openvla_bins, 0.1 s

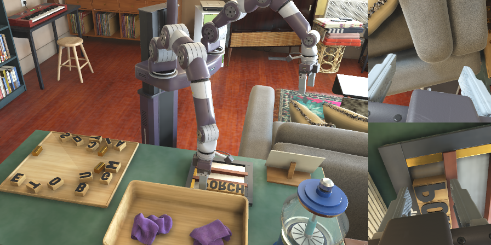R 76 225 1232, -3 85 53, 18 -52 83, 59. L 565 -162 1470, 9 89 45, -64 40 -66, 94. Base. Camera 895, 3 -84 -54

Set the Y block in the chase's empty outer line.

119 122 124 128 134 132 159 128 128 128 128 128 128 255 128 128 128
